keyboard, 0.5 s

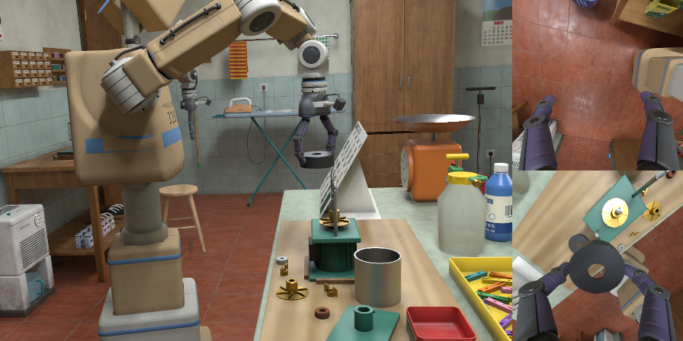R 134 206 1211, 1 100 0, -77 1 -63, 76, tips 0 -48 146, 0 45 147. L -271 239 2062, 0 100 0, 15 0 -99, 126, tips 0 75 146, 0 -74 147. Base. Camera 470, -1 19 98, 100 5 0

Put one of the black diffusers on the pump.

R> d23 f9 s87 x15
